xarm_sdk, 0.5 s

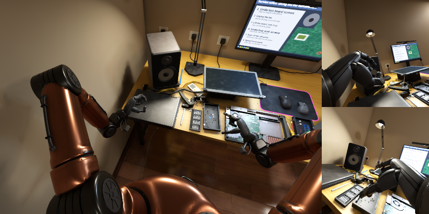R 499 -169 176, 30 74 -61, 82 12 56, 56, tips 13 -7 104, 13 86 105, 5 36 62, -8 33 56. L 475 215 223, 55 -74 -39, -70 -15 -70, 12, tips 14 -22 90, 14 -55 91, 5 -36 62, -9 -34 55. Camera 51 20 836, 56 16 -81, 28 -96 0
right.set_servo_cartesian([498.8, -168.5, 176.5, 137.4, -34.7, 126.1])
right.set_gripper_position(586)
right.move_thumb(12.7, -7.2, 104.2)
right.move_index(12.9, 85.6, 105.0)
right.move_middle(5.0, 36.5, 62.0)
right.move_ring(-8.4, 33.4, 55.8)
left.set_servo_cartesian([475.1, 214.8, 222.7, -119.2, -36.7, -124.8])
left.set_gripper_position(124)
left.move_thumb(14.0, -21.6, 90.3)
left.move_index(14.5, -55.4, 91.1)
left.move_middle(5.1, -36.4, 61.8)
left.move_ring(-8.6, -33.7, 54.9)

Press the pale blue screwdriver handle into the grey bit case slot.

right.set_servo_cartesian([494.5, -129.4, 132.8, 140.3, -5.2, 136.0])
right.set_gripper_position(585)
right.move_thumb(12.8, -6.7, 104.6)
right.move_index(13.0, 85.9, 105.3)
right.move_middle(5.0, 36.5, 62.1)
right.move_ring(-8.4, 33.3, 55.8)
left.set_servo_cartesian([513.4, 148.9, 166.6, -131.3, -11.6, -134.3])
left.set_gripper_position(112)
left.move_thumb(14.2, -22.9, 90.3)
left.move_index(14.1, -56.0, 91.6)
left.move_middle(5.1, -36.4, 62.8)
left.move_ring(-8.6, -33.6, 55.9)
